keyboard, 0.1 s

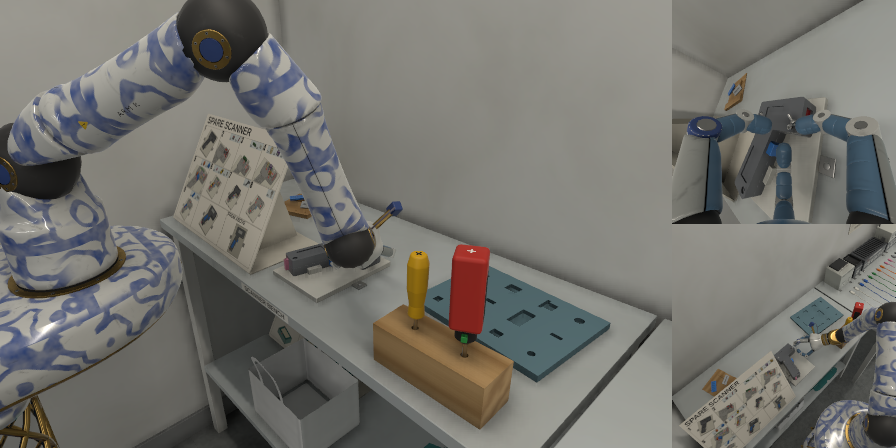R 31 425 836, 11 45 89, 17 87 -46, 30, tips 0 -23 133, 19 11 133, -20 12 133. Base. Camera 1303, -2 42 91, 100 5 0

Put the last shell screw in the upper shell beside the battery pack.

> r2 w1 k3 q2 l2 x1
